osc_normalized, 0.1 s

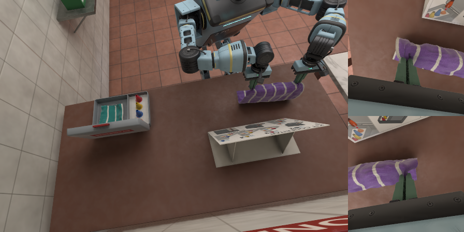R 539 -95 975, 11 -3 -99, -26 -97 0, 2. L 601 123 974, 11 -3 -99, -27 -96 0, 3. Base. Camera 949 -573 1816, -44 5 -90, 34 93 -11

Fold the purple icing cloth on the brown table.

[0.075, -0.019, -0.076, 0.004, 0.005, 0.000, 0.92, 0.073, -0.021, -0.072, 0.000, 0.005, -0.001, 0.90, 0.000, 0.000, 0.000]
